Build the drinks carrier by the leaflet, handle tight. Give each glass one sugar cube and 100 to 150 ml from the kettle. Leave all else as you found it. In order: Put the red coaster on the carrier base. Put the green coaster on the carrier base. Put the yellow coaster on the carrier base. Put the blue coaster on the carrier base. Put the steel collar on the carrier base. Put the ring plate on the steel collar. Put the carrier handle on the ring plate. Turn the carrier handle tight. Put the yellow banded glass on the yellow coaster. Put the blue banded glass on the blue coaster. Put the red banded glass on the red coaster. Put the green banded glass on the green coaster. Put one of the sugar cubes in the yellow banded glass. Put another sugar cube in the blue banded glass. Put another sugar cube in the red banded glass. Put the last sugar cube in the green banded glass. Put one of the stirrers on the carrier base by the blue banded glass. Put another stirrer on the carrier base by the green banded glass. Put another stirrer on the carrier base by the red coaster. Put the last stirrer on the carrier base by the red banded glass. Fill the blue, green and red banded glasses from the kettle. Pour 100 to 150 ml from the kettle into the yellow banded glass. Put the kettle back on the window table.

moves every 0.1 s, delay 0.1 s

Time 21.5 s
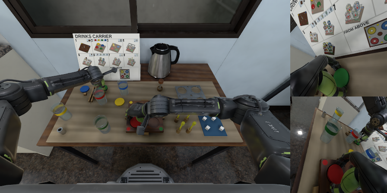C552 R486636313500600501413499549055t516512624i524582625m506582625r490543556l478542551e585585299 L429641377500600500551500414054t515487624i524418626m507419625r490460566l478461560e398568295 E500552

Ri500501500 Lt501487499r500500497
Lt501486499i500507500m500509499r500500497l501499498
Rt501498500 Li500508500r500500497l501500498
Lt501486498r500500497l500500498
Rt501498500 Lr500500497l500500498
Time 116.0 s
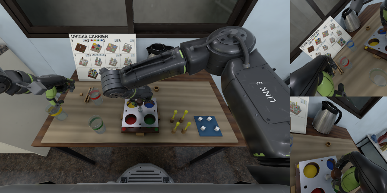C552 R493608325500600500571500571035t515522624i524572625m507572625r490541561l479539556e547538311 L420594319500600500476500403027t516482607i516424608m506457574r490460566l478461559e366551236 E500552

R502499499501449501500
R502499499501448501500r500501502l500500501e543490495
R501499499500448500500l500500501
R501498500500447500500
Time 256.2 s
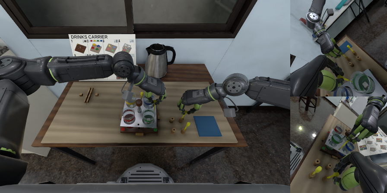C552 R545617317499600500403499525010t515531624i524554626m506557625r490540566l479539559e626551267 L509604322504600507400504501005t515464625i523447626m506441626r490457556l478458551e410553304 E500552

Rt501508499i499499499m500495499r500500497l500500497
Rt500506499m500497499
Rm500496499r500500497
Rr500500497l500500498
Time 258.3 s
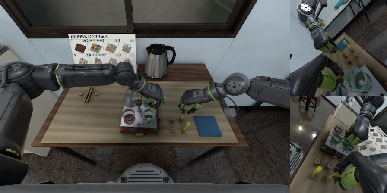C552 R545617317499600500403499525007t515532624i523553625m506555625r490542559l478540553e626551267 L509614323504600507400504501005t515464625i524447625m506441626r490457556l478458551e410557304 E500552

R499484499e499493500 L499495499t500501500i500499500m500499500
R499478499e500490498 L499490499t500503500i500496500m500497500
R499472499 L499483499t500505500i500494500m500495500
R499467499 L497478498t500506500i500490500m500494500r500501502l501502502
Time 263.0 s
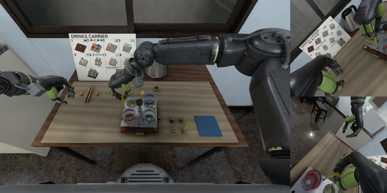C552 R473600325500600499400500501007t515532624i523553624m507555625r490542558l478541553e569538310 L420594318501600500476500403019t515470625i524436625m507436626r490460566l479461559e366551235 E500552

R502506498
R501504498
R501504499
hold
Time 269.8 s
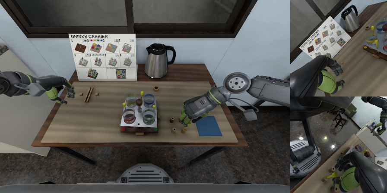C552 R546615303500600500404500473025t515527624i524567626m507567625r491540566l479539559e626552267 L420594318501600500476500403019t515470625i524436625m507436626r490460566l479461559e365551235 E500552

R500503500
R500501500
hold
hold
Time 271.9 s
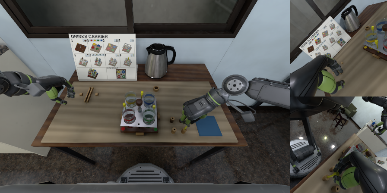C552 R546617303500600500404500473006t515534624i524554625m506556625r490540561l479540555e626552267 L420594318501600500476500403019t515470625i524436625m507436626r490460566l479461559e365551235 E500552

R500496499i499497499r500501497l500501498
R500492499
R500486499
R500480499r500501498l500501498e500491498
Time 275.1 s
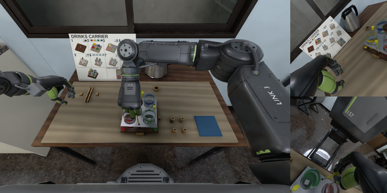C552 R490600306502600500499500400006t515534624i524554625m506556625r490543556l478542551e557546313 L420594318501600500476500403019t515470625i524436625m507436626r490460566l479461559e366551235 E500552

hold
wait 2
R502499499
hold
hold
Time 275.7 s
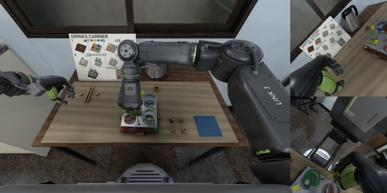C552 R490600306502600500499500400006t515534624i524554625m506556625r490543556l478542551e557546313 L420594318501600500476500403019t515470625i524436625m507436626r490460566l479461559e366551235 E500552

hold
R501500499
R502501499
R503502499
R503504500499500501500
R502506500
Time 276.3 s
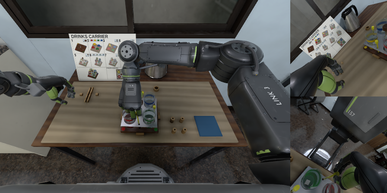C552 R491600306502600500499500400006t515534624i524554625m506556625r490543556l478542551e558546313 L420594318501600500476500403019t515470625i524436625m507436626r490460566l479461559e366551235 E500552

R502506499
R501504499
R501503499
hold
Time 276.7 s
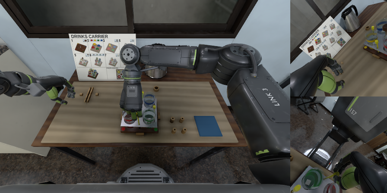C552 R491603306501600499499499400006t515534624i524554625m506556625r490543556l478542551e558549313 L420594318501600500476500403019t515470625i524436625m507436626r490460566l479461559e366551235 E500552

hold
hold
R501502499
R501505499
R501510499
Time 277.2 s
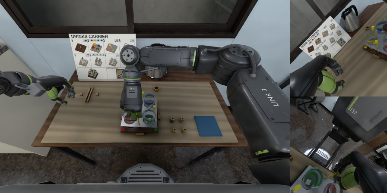C552 R491604306501600499499499400006t515534624i524554625m506556625r490543556l478542551e558549313 L420594318501600500476500403019t515470625i524436625m507436626r490460566l479461559e366551235 E500552

R501513499e499506500
R501514499e498504500
R501513499
R502510499
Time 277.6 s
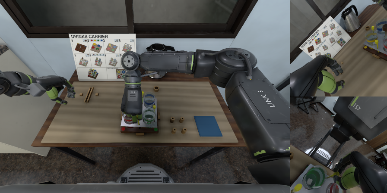C552 R491610306501600499499499400006t515534624i524554625m506556625r490543556l478542551e558551313 L420594318501600500476500403019t515470625i524436625m507436626r490460566l479461559e366551235 E500552

R501507499
R501504500
R501502500
hold
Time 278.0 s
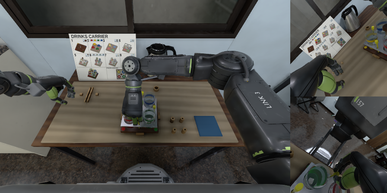C552 R491614306501600499499499400006t515534624i524554625m506556625r490543556l478542551e558554313 L420594318501600500476500403019t515470625i524436625m507436626r490460566l479461559e366551235 E500552

hold
Rt500505499i499497499
Rt500502500i500499500m500499500
Rt500499500i500501500m500501500
Rt500497500i500503500m500504500
R501500499t500496500i500505500m500505500
hold
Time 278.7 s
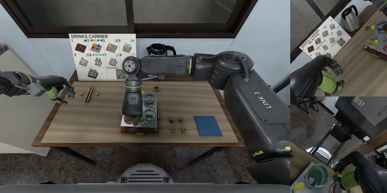C552 R491614306501600499499499400009t515533624i524555625m506558625r490543556l478542551e558554313 L420594318501600500476500403019t515470625i524436625m507436626r490460566l479461559e366551235 E500552

Rt500499500i500506500m500504500r500499502l500499501
Rr500498506l501498505
R501498499r500499504l500499504
R501495499r501497504l500500504
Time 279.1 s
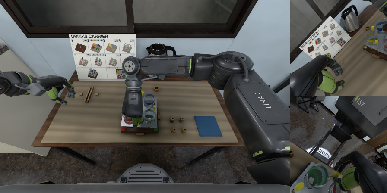C552 R491614306501600499499499400017t515530624i524562625m506563625r490542558l478540552e558554313 L420594318501600500476500403019t515470625i524436625m507436626r490460566l479461559e366551235 E500552

R501491499r501498504l501499504
R501484499l501499504
R501477499500501500500r500500502
R504474499500504500500r499500502e507484499
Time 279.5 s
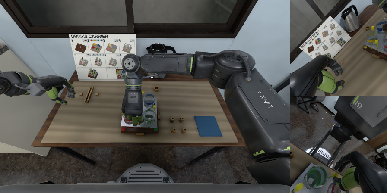C552 R491610306501600499499499400018t515530624i524563625m506564625r491539564l479539558e558552313 L420594318501600500476500403019t515470625i524436625m507436626r490460566l479461559e366551235 E500552

R508474500500507500500t500494500i500507500m500506500l500500501
R514477501500513500500t500484500i500517500m500516500r500501501
R519483502500517500500i500515500r500501501
R523490503500522500500
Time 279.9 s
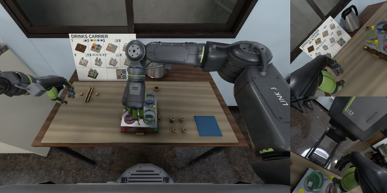C552 R495600306501600499488499401031t514524624i524570625m506570625r490539565l479539559e565546312 L420594318501600500476500403019t515470625i524436625m507436626r490460566l479461559e366551235 E500552

R525495503500525500500e541495489
R527497503500527500500e544494485
R528497503500527500500e544497482
R528498503500527500500e543497479
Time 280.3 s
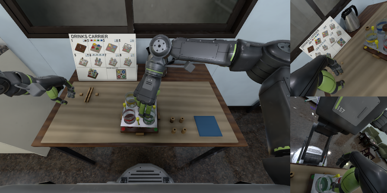C552 R505597308500600499453499412050t514514624i524579625m506579625r490540566l479539560e583544307 L420594318501600500476500403019t515470625i524436625m507436626r490460566l479461559e365551235 E500552

R528498503500527500500e542498476
R528498503500527500500e539497474
R527498504500527500500e538496471
R527497504500527500500e534497470
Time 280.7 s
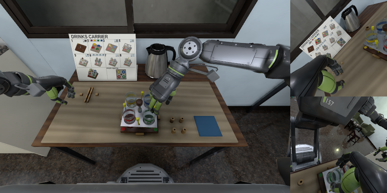C552 R516596310500600499421499439050t514514624i524579625m506579625r490540566l479539560e601543297 L420594318501600500476500403019t515470625i524436625m507436626r490460566l479461559e365551235 E500552

R528497503500527500500e532498468
R528498503500527500500e531500466
R527498503500527500500e527498466
R527498503500527500500
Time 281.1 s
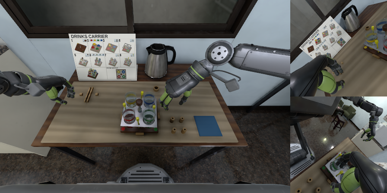C552 R528595312499600499403499476050t514514624i524579625m506579625r490540566l479539560e615542283 L420594318501600500476500403019t515470625i524436625m507436626r490460566l479461559e365551235 E500552

R527497504501527500500
R527498503500527500500
R527498503500527500500
R527497504500527499500
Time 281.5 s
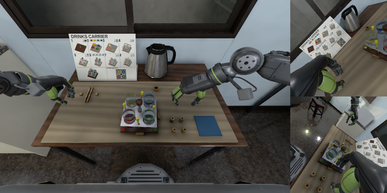C552 R540595314499600499402499518050t514514624i524579625m506579625r490540566l479539560e625542269 L420594318501600500476500403019t515470625i524436625m507436626r490460566l479461559e365551235 E500552

R527498503500527499500
R527498503500528499500
R527498504500528500500
R527497504500527500500
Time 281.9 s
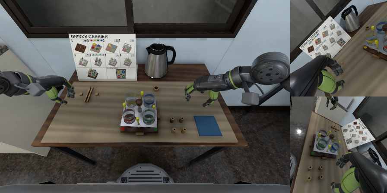C552 R551594316499600500417500556050t514514624i524579625m506579625r490540566l479539560e630545255 L420594318501600500476500403019t515470625i524436625m507436626r490460566l479461559e365551235 E500552

R527498503500527499500
R526498504500527499500
R524498504500525500500
R520498503500520500500
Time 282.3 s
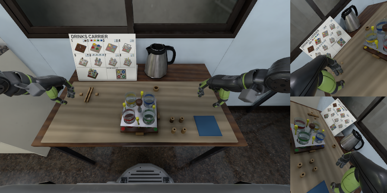C552 R563593318500600500448499585050t514514624i524579625m506579625r490540566l479539560e632549246 L420593318501600500476500403019t515470625i524436625m507436626r490460566l479461559e365551235 E500552

R516499502500516499500
R510499501500511499500
R506499501500506500500
R503499500500503500500
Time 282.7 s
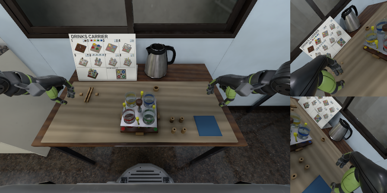C552 R570593320500600501470499596050t514514624i524579625m506579625r490540566l479539560e633550243 L420593318501600500476500403019t515470625i524436625m507436626r490460566l479461559e365551235 E500552

hold
hold
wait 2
R499500500
hold
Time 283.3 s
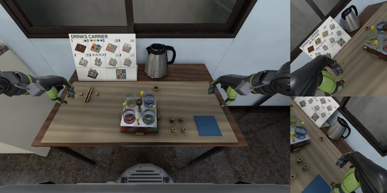C552 R571593320500600501473499596050t514514624i524579625m506579625r490540566l479539560e633550243 L420593318501600500476500403019t515470625i524436625m507436626r490460566l479461559e365551235 E500552

R499500500
hold
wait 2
Rt505502501i500504500m500501500
Rt529516499i501520498m500512502r500499505l500500501
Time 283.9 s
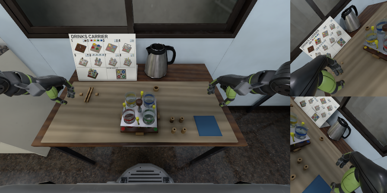C552 R571593320500600501473499596050t514514624i524579625m506579625r490540566l479539560e633550243 L420593318501600500476500403019t515470625i524436625m507436626r490460566l479461559e365551235 E500552

Rt549539487i502540491m500538499r498509535l499501516
Rt548559469i502552478m499558487r494551554l493522540
Rt521567456i501539478m498555477r492596530l482565536
Rt493554462i501522483m498535479r493589500l481580508
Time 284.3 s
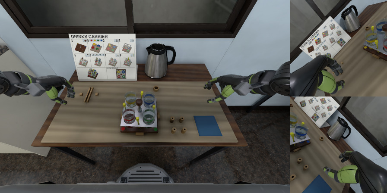C552 R571593320500600501473499596054t564549613i526619617m506617625r488550604l478541579e633550243 L420593318500600500476500403019t515470625i524436625m507436626r490460566l479461559e365551235 E500552

Rt485531477i501509491m499514488r499550482l487559485
Rt491511492i500502498m500503497l497523485
Rt497502499i499484510m500490507r502499500l500505495
Rt502497503i497459514m500467516r502480509l502492506
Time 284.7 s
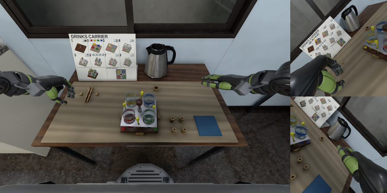C552 R571593320500600501473499596030t560602575i527641599m504651604r482638604l459620588e633550243 L420593318501600500476500403019t515470625i524436625m507436626r490460566l479461559e365551235 E500552

Rt503496504i497450505m500446511r503458509l505472512
Rt505495504i498459495m500451500r503450499l507459506
Rt504496502i499480494m500470494r502463492l506461496
Ri500492496l504477493
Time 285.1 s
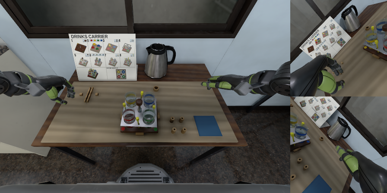C552 R571593320500600501473499596000t563598579i523589609m504598618r486596613l465593599e633550243 L420593318501600500476500403019t515470625i524436625m507436626r490460566l479461559e365551235 E500552

Rt501499500m500494497
R500500500l501497499
R499501501500500501500
R496502504500501504500
